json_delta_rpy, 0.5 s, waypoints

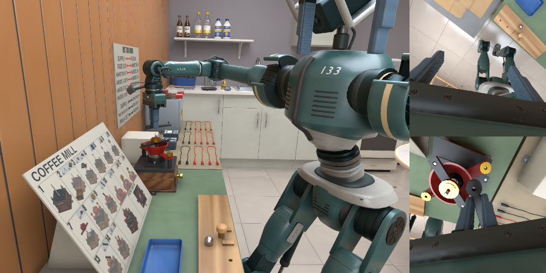R 413 -469 980, 0 0 -100, 17 -99 0, 13. L 350 261 1249, 0 0 -100, 0 -100 0, 110. Base. Camera 690 553 1224, -42 -87 -26, -90 43 3

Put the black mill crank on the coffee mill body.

{"right": {"position": {"x": -9.7, "y": 19.0, "z": 9.8}, "rotation": {"roll": -0.1, "pitch": -0.1, "yaw": 20.6}, "grip": 0.00}, "base": {"forward": -0.1, "left": 0.1, "turn_left": 0.0}}
